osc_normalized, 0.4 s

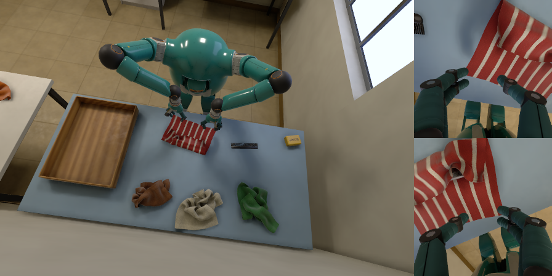R 328 -84 86, 5 3 -100, -44 -90 -5, 51, tips 0 -35 145, 12 33 146, -12 33 146. L 361 127 82, 5 -4 -100, 19 -98 5, 51, tips 0 35 145, 12 -34 147, -12 -33 147. Base. Camera 864 63 1117, -38 5 -92, -12 99 10

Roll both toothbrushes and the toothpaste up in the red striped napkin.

[-0.073, -0.013, -0.020, -0.048, 0.071, 0.372, 0.18, 0.000, 0.000, 0.000, 0.000, 0.000, 0.000, 0.000, 0.000, 0.000, -0.053, 0.056, -0.021, 0.063, 0.060, -0.392, 0.19, 0.000, 0.000, 0.000, 0.000, 0.000, 0.000, 0.000, 0.000, 0.000, 0.000, 0.000, 0.000]
